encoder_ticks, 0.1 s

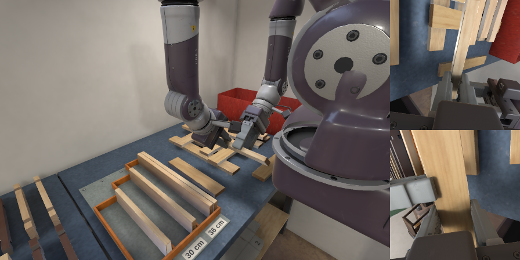R joints -6 16 65 100 99 45 -93, 293 -5 144, 1 71 -71, 0 -71 -71, 46. L joints -2 28 43 107 92 45 -89, 339 20 160, 0 -71 -71, 0 -71 71, 13. Torso joints 857. Base. Camera 31 448 456, 64 -63 -44, -71 -71 -2
1976,2228,2793,3191,3169,2564,991,46,2022,2370,2540,3270,3091,2561,1035,13,857,0,0,2048

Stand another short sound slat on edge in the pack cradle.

1974,2225,2798,3189,3177,2563,983,63,2021,2370,2541,3270,3092,2562,1036,0,857,0,0,2048
